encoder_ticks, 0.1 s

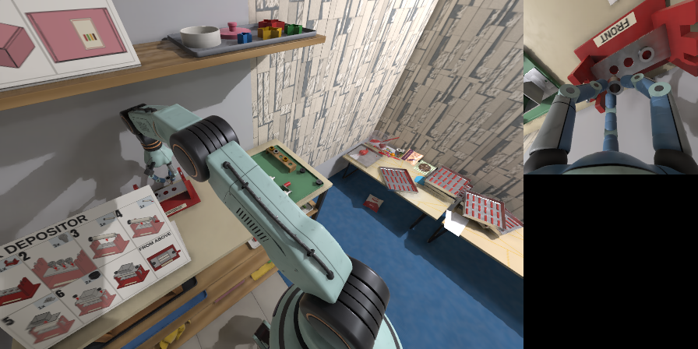R joints -5 51 50 -1 73 -15, 650 60 988, -1 0 -100, 94 34 -1, 20, tips 0 -14 146, 22 12 146, -13 8 146. Torso joints 291. Base. Camera 29 154 1543, 49 -48 -73, -69 -72 0
1988,2625,2616,2040,2883,1883,20,0,-14,146,22,12,146,-13,8,146,291,0,0,2048

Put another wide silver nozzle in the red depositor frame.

1992,2641,2618,2049,2865,1876,5,1,-7,143,6,3,138,-3,4,141,291,0,0,2048
